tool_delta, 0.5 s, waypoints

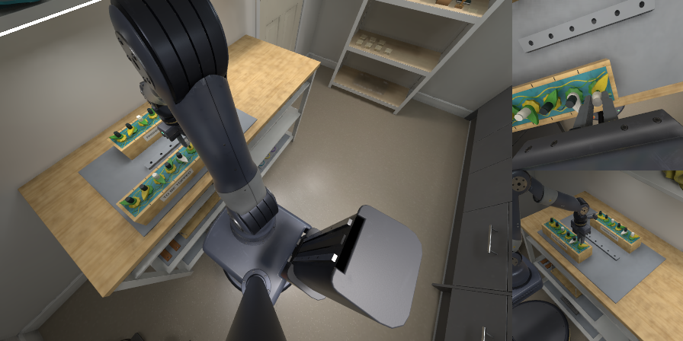R -271 537 415, 0 100 0, 57 0 82, 18. Base. Camera 674, 0 88 47, 100 0 0

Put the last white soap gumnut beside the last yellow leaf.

R499500521500500500495 B500500500
